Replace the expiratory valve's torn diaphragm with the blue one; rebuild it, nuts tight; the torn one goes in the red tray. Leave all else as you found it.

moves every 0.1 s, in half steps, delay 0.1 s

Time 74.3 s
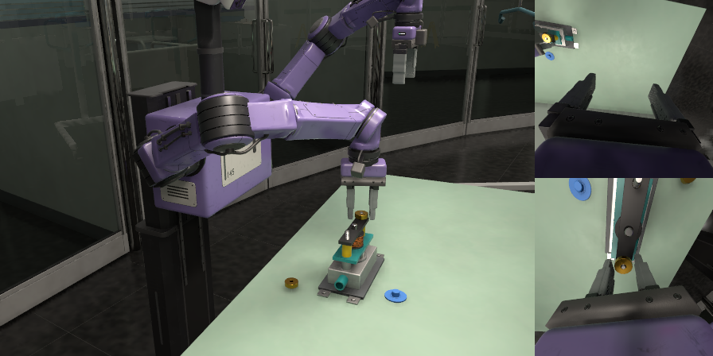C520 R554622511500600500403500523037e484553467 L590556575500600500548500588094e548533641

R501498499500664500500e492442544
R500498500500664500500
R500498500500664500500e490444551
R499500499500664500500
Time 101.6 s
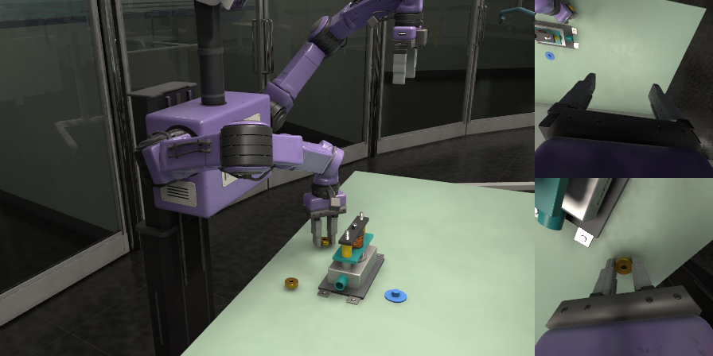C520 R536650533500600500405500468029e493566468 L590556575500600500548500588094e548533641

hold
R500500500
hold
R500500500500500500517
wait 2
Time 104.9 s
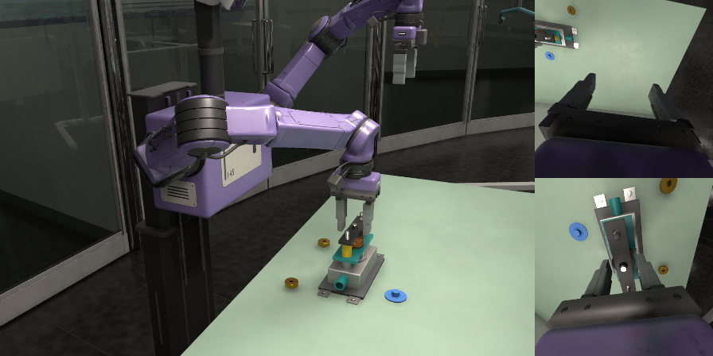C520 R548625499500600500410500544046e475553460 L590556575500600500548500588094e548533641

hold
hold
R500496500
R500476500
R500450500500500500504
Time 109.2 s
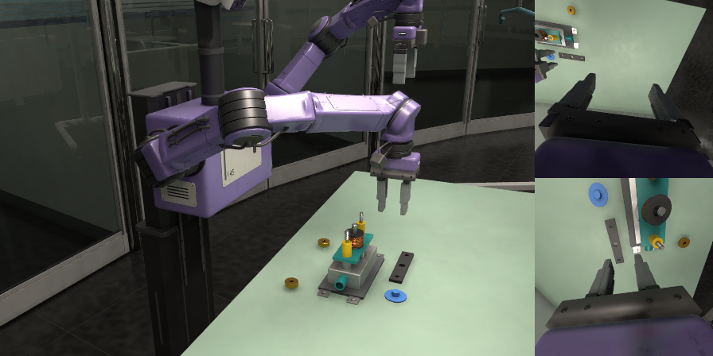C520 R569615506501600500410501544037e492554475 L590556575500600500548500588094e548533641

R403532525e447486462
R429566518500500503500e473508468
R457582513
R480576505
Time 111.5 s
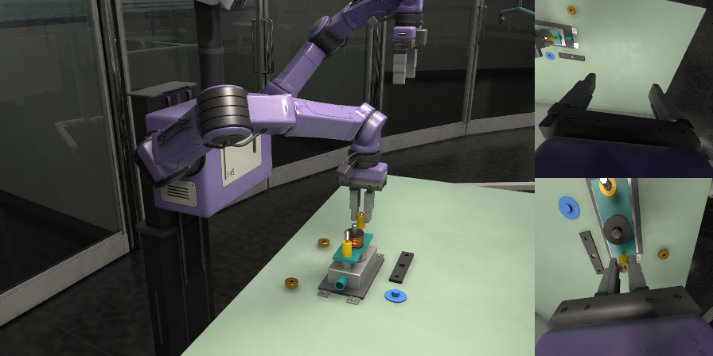C520 R554621510500600500410500544019e483550468 L590556575500600500548500588094e548533641

R478406509
R450432525
R424464539
R402496548e448478486
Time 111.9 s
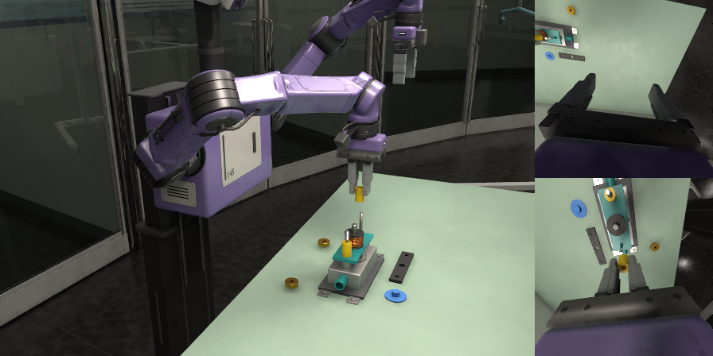C520 R552606512500600500410500544019e479544470 L590556575500600500548500588094e548533641

R402534548e460494480
R414576540e480512475
R435612531e501526477
R454636521e520538478
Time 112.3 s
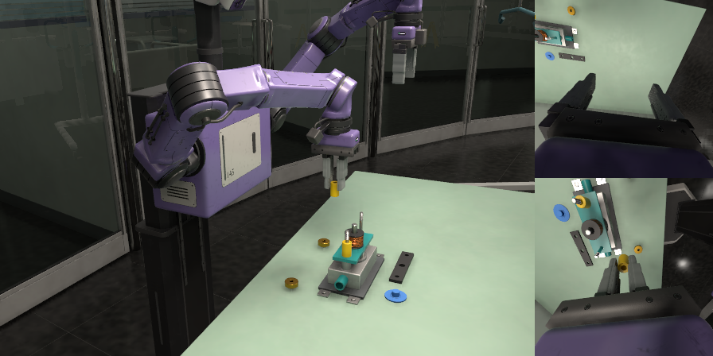C520 R538608518500600500410501544019e472542468 L590556575500600500548500588094e548533641

R468648516e533546483
R480650511e543554487
R486640508e544554491
R491622505e541550494
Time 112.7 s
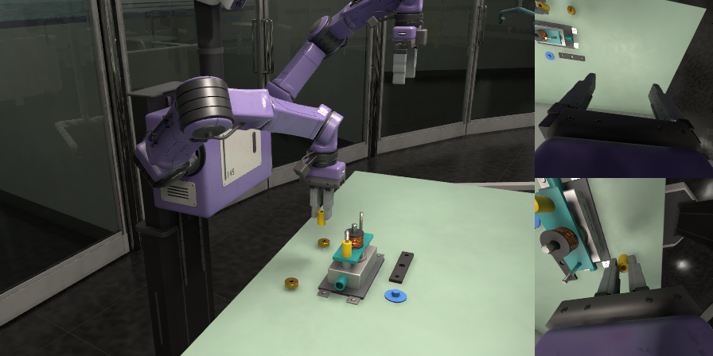C520 R532629521499600500410500544019e476548465 L590556575500600500548500588094e548533641

R494594503
R499564501
R500538500
hold
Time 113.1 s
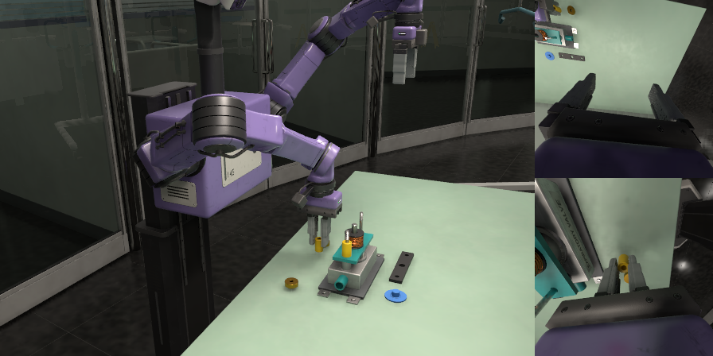C520 R531645522500600500410500544019e482554464 L590556575500600500548500588094e548533641

R500508500
hold
hold
R500500500500500500519
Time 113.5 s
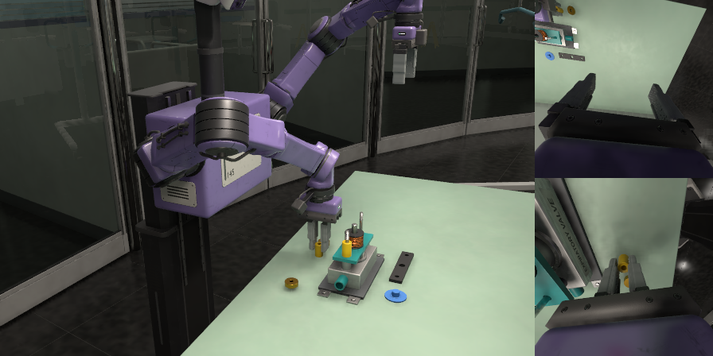C520 R531647522500600500410500544019e483555464 L590556575500600500548500588094e548533641

hold
R500500500
hold
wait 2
R500474500
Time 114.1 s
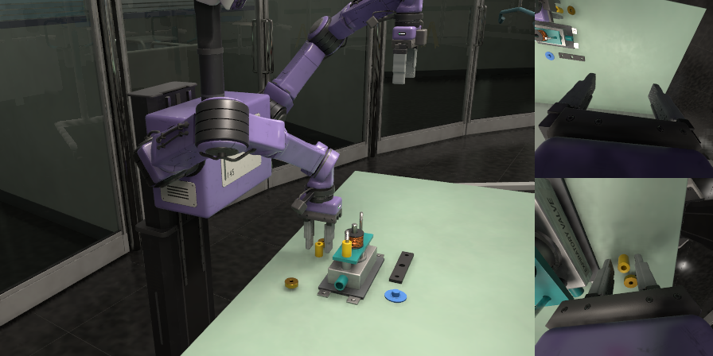C520 R531647522500600500410500544038e483555464 L590556575500600500548500588094e548533641

R500444500
R500406500e463460499
R499378499e453452500
R502360490e445450500
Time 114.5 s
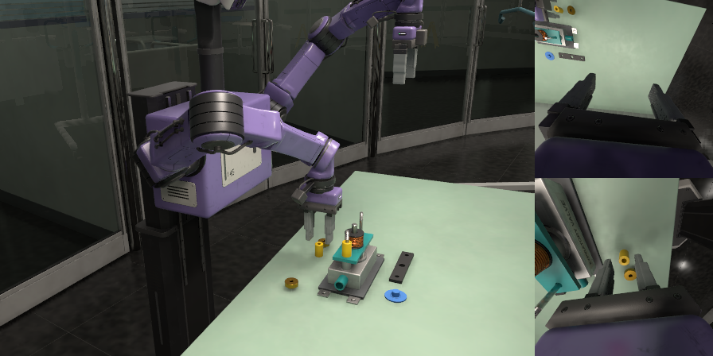C520 R531637522500600500410500544038e478551464 L590556575500600500548500588094e548533641

R508356476e442454500
R516374447e442470491
R527398415e445488480
R536434387e454510469
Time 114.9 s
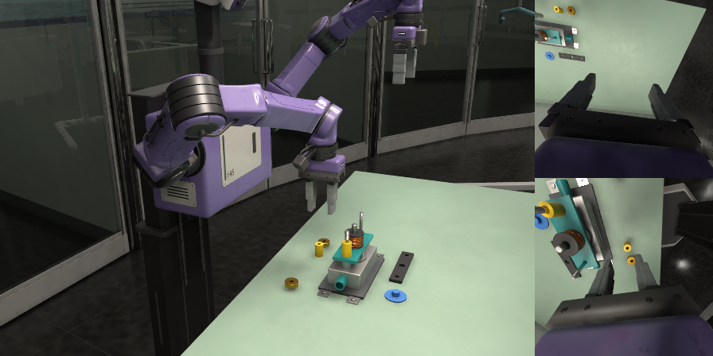C520 R533619518500600500410500544038e472546464 L590556576500600500548500588094e548533641

R542466367e464526465
R544504363e479540463
R541536368
R533566395
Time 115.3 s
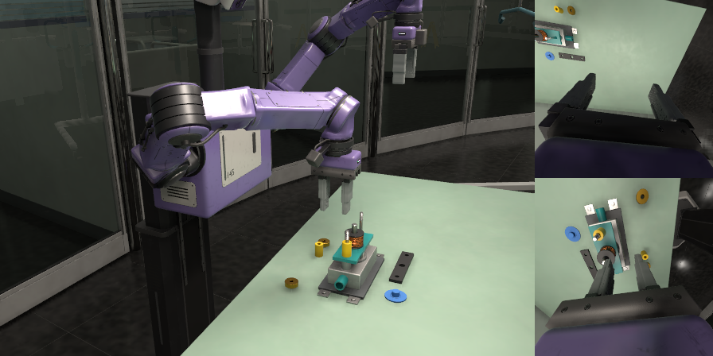C520 R539614499500600501410500544038e466548459 L590556575500600500548500588094e548533641

R522584424
R513580458
R506562480
R502538493
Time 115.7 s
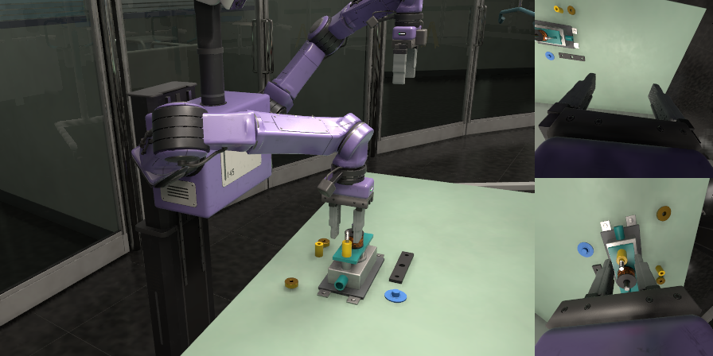C520 R542625488499600501410499544038e466555455 L590556575500600500548500588094e548533641

hold
R500510500
R500504500
hold
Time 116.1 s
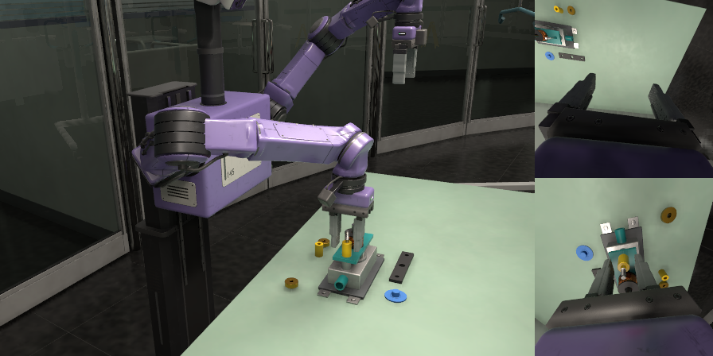C520 R542628487500600500410500544038e467557455 L590556575500600500548500588094e548533641

hold
hold
R500500500500500500475
hold
hold
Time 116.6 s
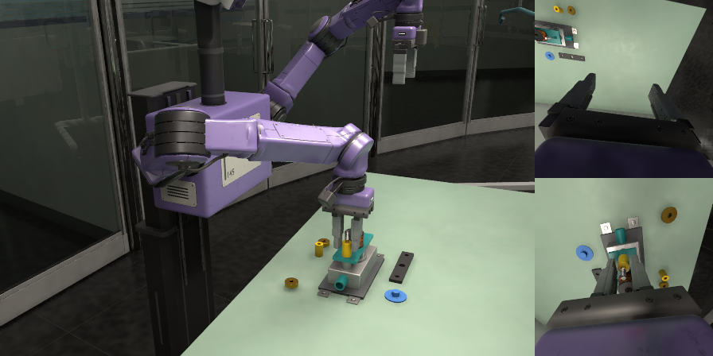C520 R542628487500600500410500544019e467557455 L590556575500600500548500588094e548533641

hold
R500488500
R500468500e493492501
R500434500e489480505
R500400500e484466512
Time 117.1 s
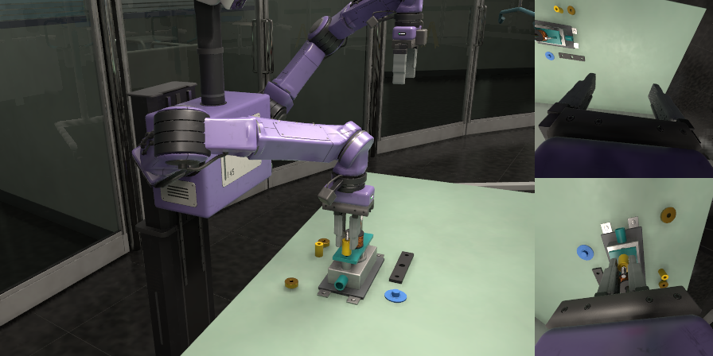C520 R542625487500600500410500544019e466556455 L590556575500600500548500588094e548533641

R499382501e483458516
R496386504
R478406512
R448434524
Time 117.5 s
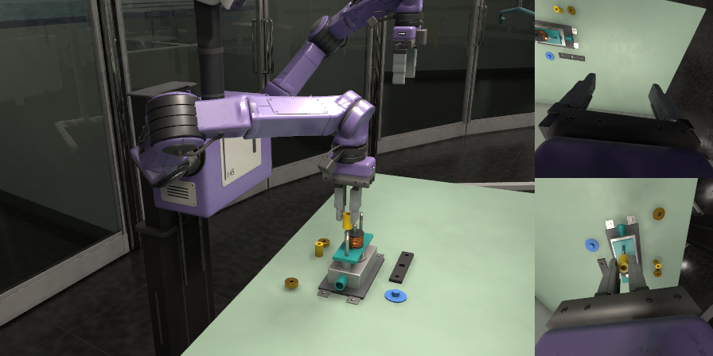C520 R542610487500600500410500544019e464551457 L590556575500600500548500588094e548533641

R421464536
R402496545
R402534545e438514478
R414578540e456532473
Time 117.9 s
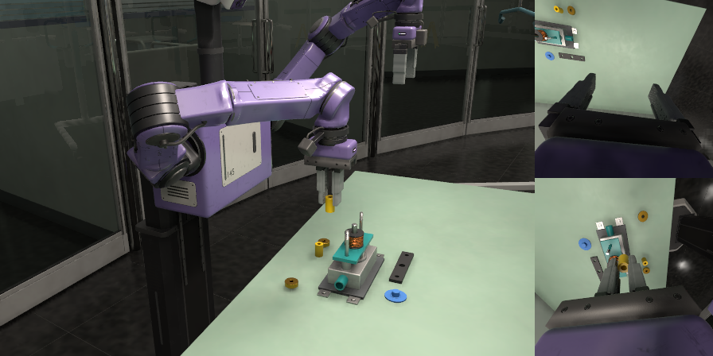C520 R532604492501600500410501544019e457547457 L590556575500600500548500588094e548533641

R434614532e477546470
R454636521e498552472
R468646516e511554473
R480650511e521554475
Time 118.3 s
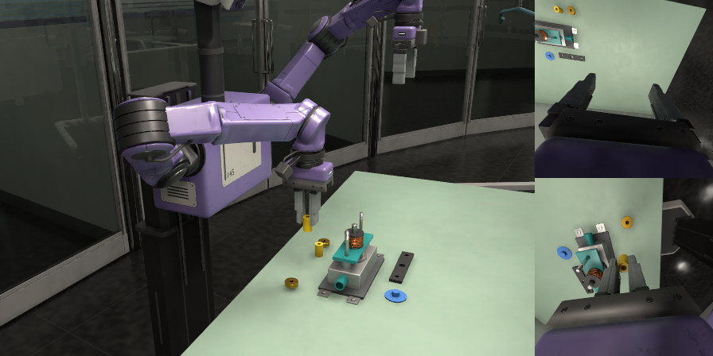C520 R522620497500600500410500544019e452552453 L590556575500600500548500588094e548533641

R486640508e529554481
R493622504
R494592503
R499564501
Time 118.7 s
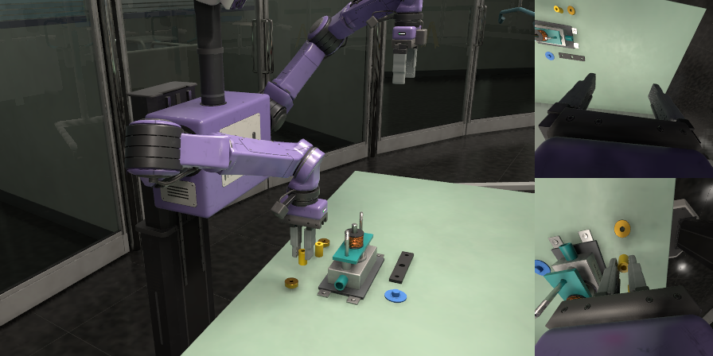C520 R520642498499600500410499544019e456561450 L590556575500600500548500588094e548533641

R499538501
hold
hold
hold
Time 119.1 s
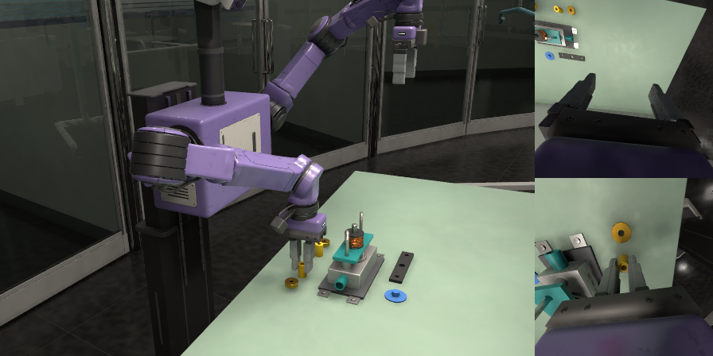C520 R520647498500600500410500544019e458563449 L590556575500600500548500588094e548533641

hold
R500500500500500500519
hold
hold
hold
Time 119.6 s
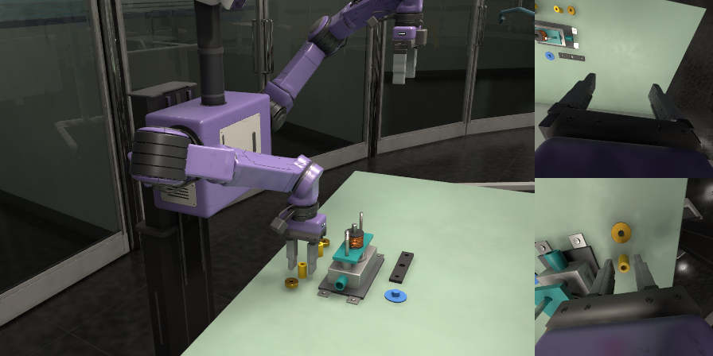C520 R520647498500600500410500544038e458563449 L590556575500600500548500588094e548533641

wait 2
R500474500
R503444500
R506404500e476464509
R511376500500500500494e474454513
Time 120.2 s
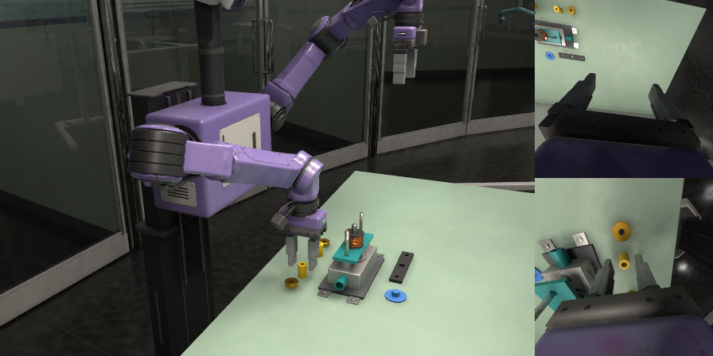C520 R520643498500600500410500544038e457562449 L590556575500600500548500588094e548533641

R523360501e482448519
R537358501e498444527
R564374503
R588398506
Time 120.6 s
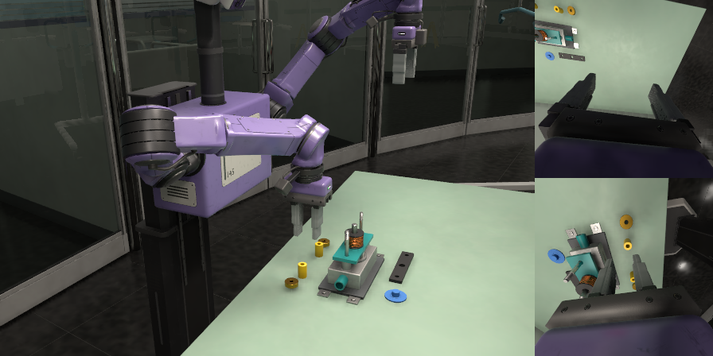C520 R523623498500600500410500544032e454555452 L590556575500600500548500588094e548533641

R616440506
R627484507
R613530506e599512533
R586560504e581530520
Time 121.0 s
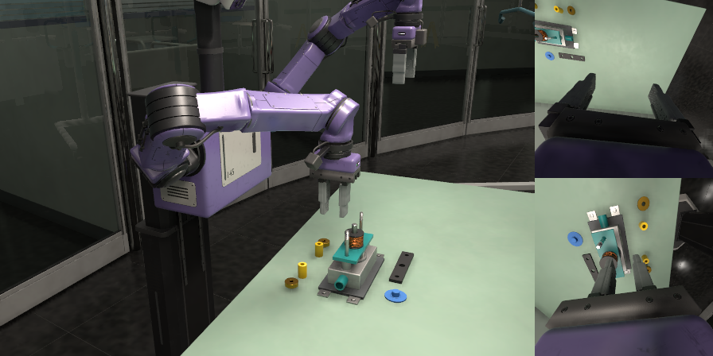C520 R539614499499600500410499544032e464548458 L590556575500600500548500588094e548533641

R554566502
R527558499
R510538499
R503522500
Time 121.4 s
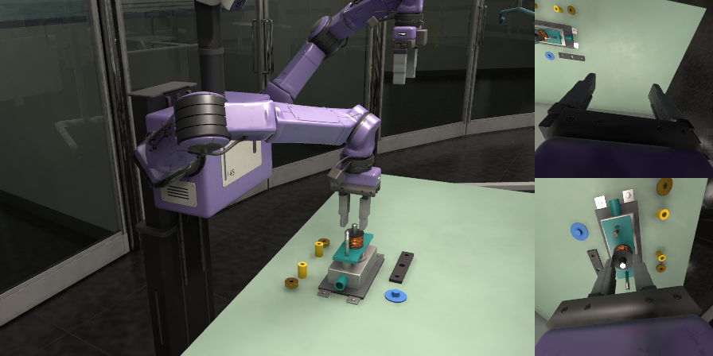C520 R548623499499600500410499544032e474552461 L590556575500600500548500588094e548533641

hold
hold
hold
hold
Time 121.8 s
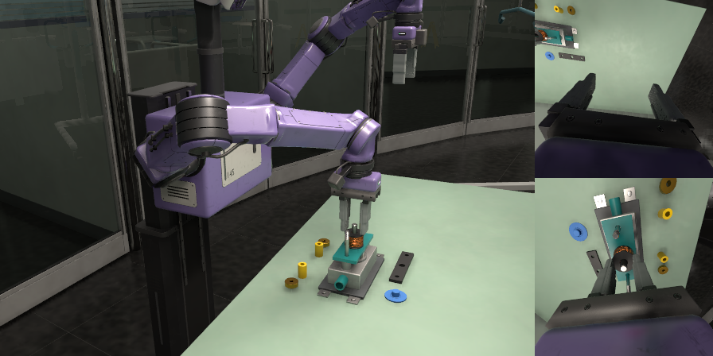C520 R548624499500600500410500544032e475553461 L590556575500600500548500588094e548533641

hold
R499500499500500500468
hold
hold
hold
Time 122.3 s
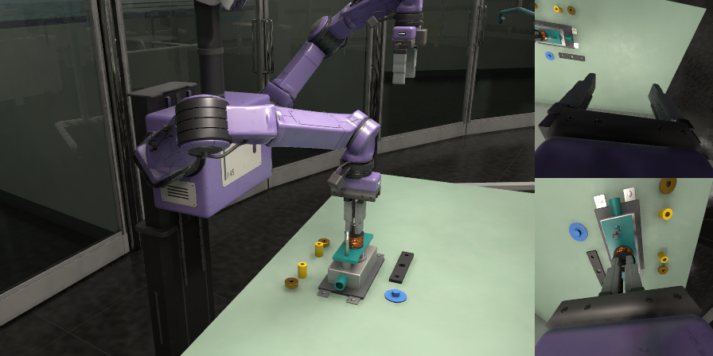C520 R548624499500600500410500544011e475553461 L590556575500600500548500588094e548533641

R500492500
R500478500
R500452500
R499420501
R500398503e483464514
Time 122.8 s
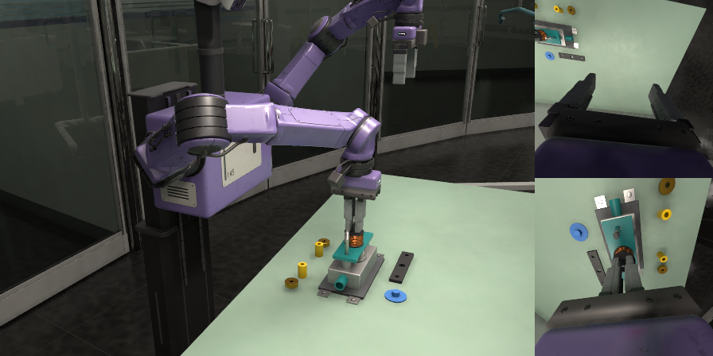C520 R548623499500600500410499544011e475552461 L590556575500600500548500588094e548533641

R499390501
R499402499
R496420493
R489444477
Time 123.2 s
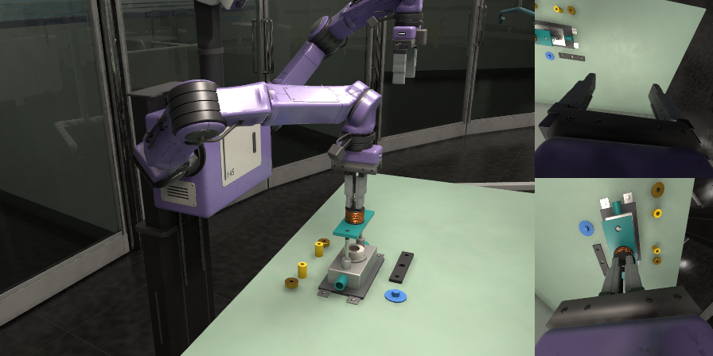C520 R548608499500600500410500544011e472547463 L590556575500600500548500588094e548533641

R477462455
R464474427
R449482399e431522455
R442490379
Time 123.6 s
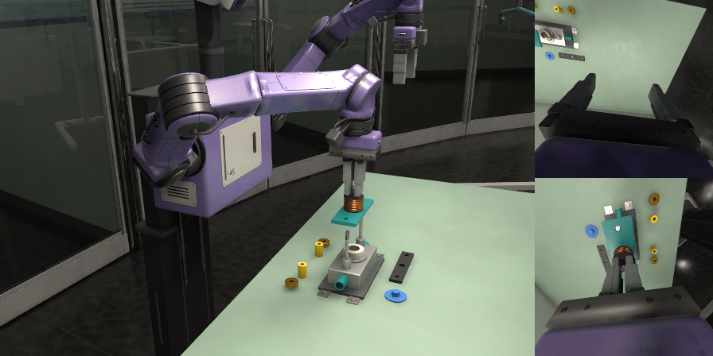C520 R545600492500600500410500544011e465546461 L590556575500600500548500588094e548533641

R436496368
R433510365
R435528369
R440556381e426566457
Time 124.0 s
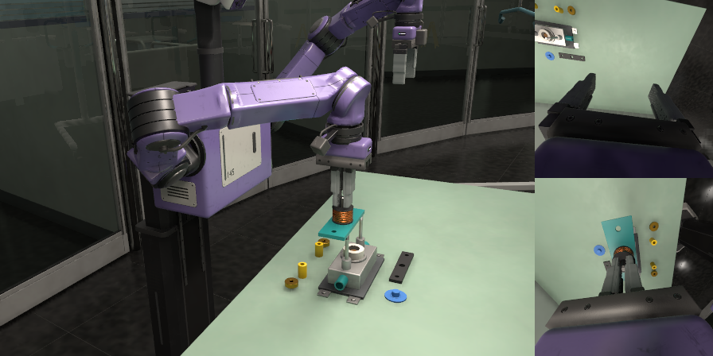C520 R536600473500600501410500544011e452551453 L590556575500600500548500588094e548533641

R448584395
R459610415
R468628434
R477634455
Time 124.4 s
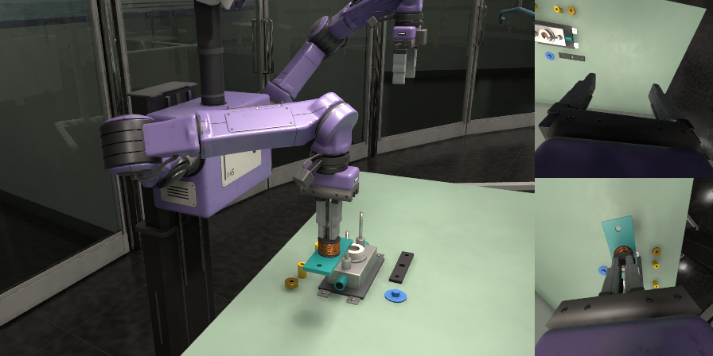C520 R529610459500600500410500544011e445560449 L590556575500600500548500588094e548533641

R484632474
R489616486
R495592494
R497566497
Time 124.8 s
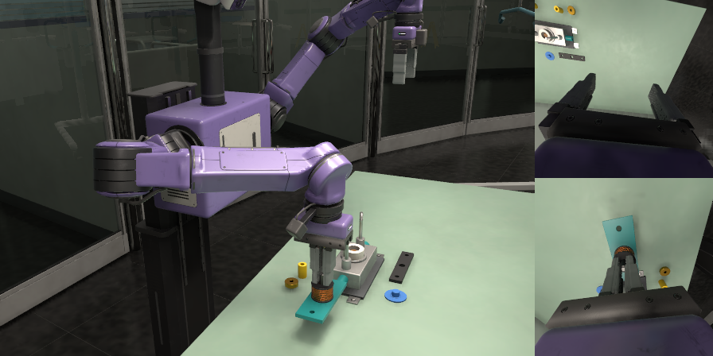C520 R526630453500600500410499544010e442568446 L590556575500600500548500588094e548533641

R500544500e500522494
R500528500e502518496
Re500512497
hold
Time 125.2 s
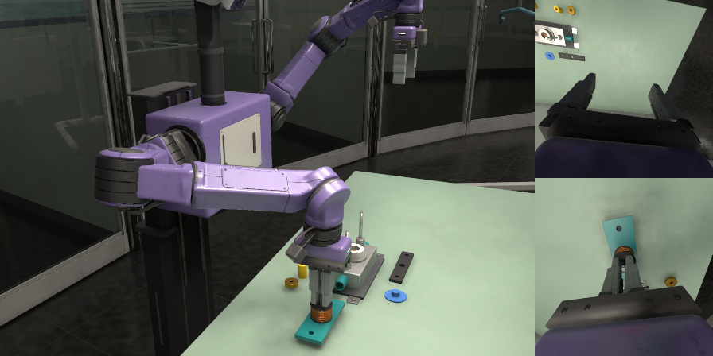C520 R525639453500600500410500544010e443571445 L590556575500600500548500588094e548533641

hold
hold
R499500501500500500521
hold
hold
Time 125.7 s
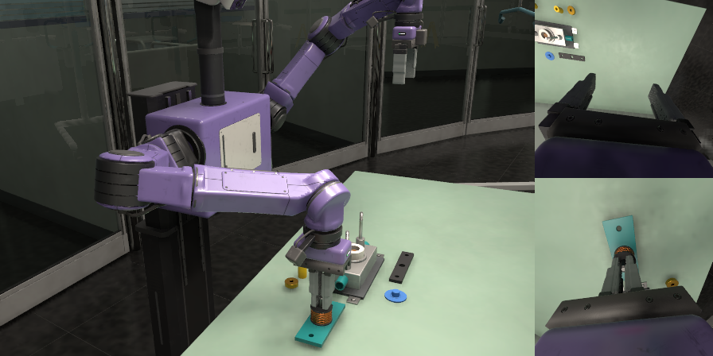C520 R525640453500600500410500544012e443572445 L590556575500600500548500588094e548533641

hold
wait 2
R501478501
R503458506
R515450530
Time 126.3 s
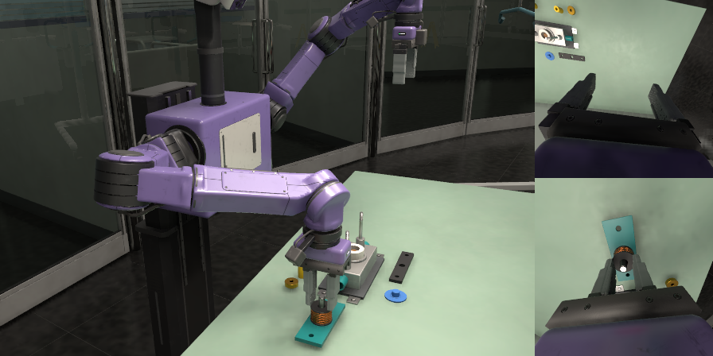C520 R525639453500600500410500544031e443572445 L590556575500600500548500588094e548533641

R528456559499500499531
R545472595
R558484621
R565492636e597460527
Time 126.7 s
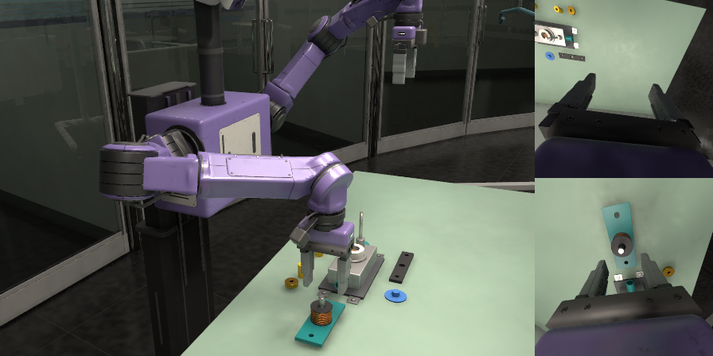C520 R528633459500600500410500544062e446567446 L590556575500600500548500588094e548533641

R569498644e606464534
R569500646e610468542
R568502645e612472549
R561510632
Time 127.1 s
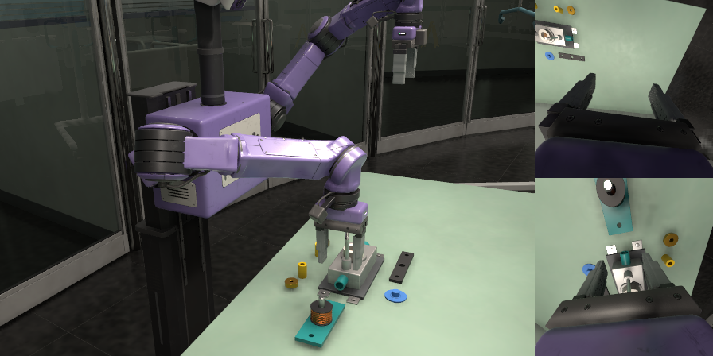C520 R538632479500600499410500544062e461561451 L590556575500600500548500588094e548533641

R550520612503500500500
R534528575
R520532542
R508526517
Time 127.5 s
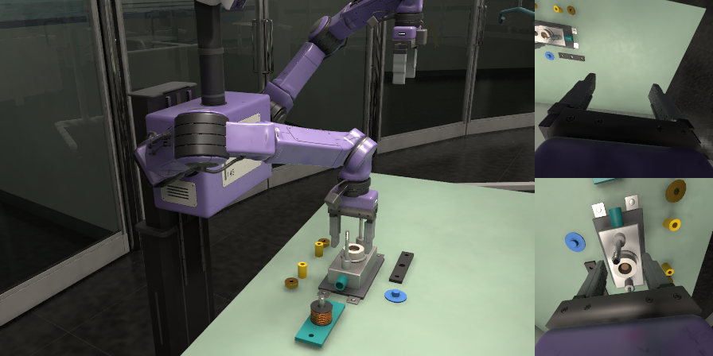C520 R547634497500600499410500544062e475558458 L590556576500600500548500588094e548533641

R503518506
hold
hold
hold
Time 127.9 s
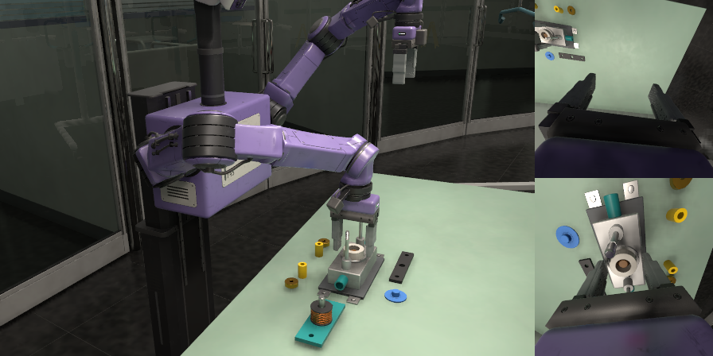C520 R548637499500600500410500544062e478559459 L590556575500600500548500588094e548533641

hold
hold
R499500499500500500477
hold
hold
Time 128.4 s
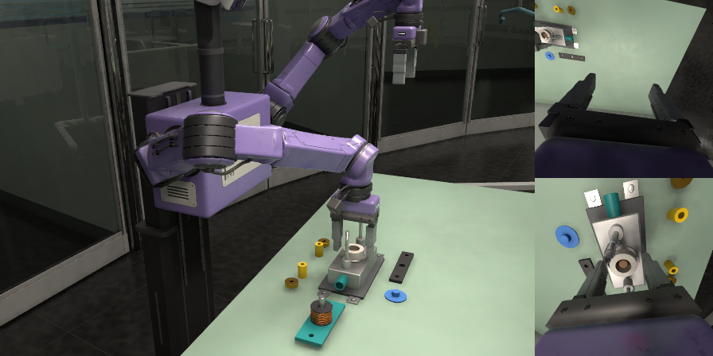C520 R548637499500600500410500544051e478560459 L590556575500600500548500588094e548533641

hold
R500488500
R500468500
R499446501e489480502
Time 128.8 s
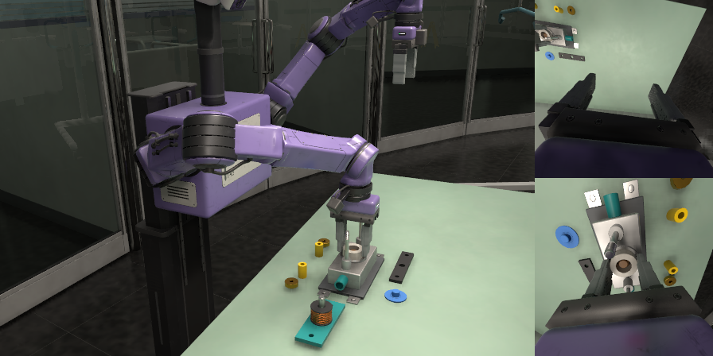C520 R548637499500600500410500544044e478560459 L590556575500600500548500588094e548533641

R494430503e483474502
R476432512e473470501
R445448527e459470494
R414468543e448472488
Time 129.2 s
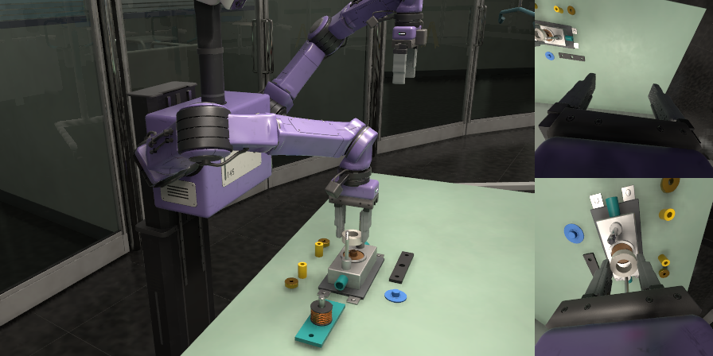C520 R547628500500600500410500544044e475556459 L590556575500600500548500588094e548533641

R389486552e441478484
R387508554e447486484
R397536548e461500485
R421570539e486516485
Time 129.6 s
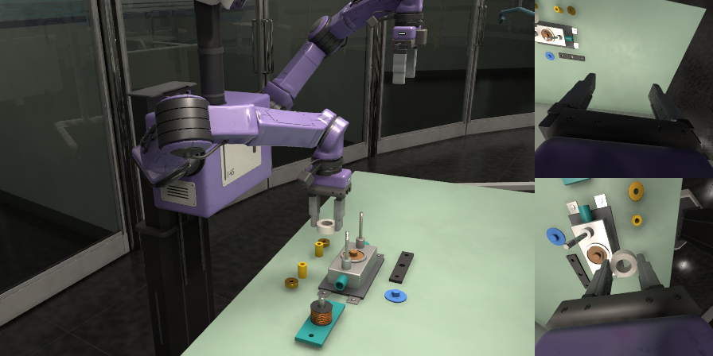C520 R532625507501600500410501544044e467552457 L590556575500600500548500588094e548533641

R447602525e510532488
R470616515e527542488
R486612508e533546491
R493590504
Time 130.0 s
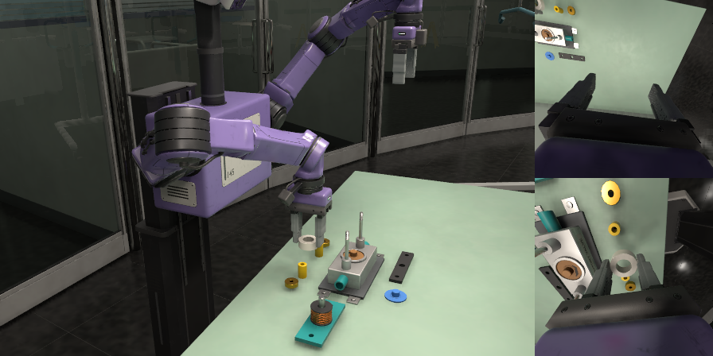C520 R524639511500600500410500544044e467556455 L590556575500600500548500588094e548533641

R497562503
R499536501
hold
R500508500
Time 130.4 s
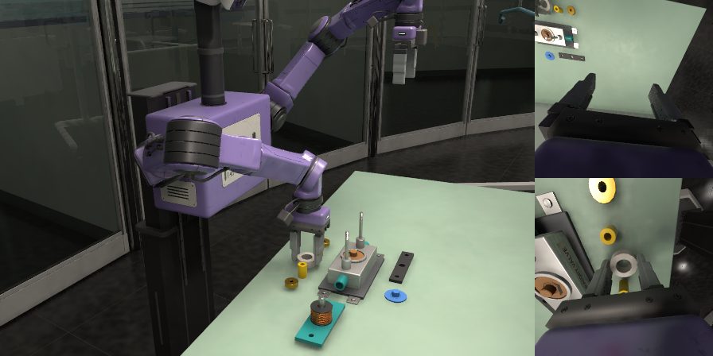C520 R523649511500600500410500544044e471561455 L590556575500600500548500588094e548533641

hold
hold
hold
R500500500500500500518
hold
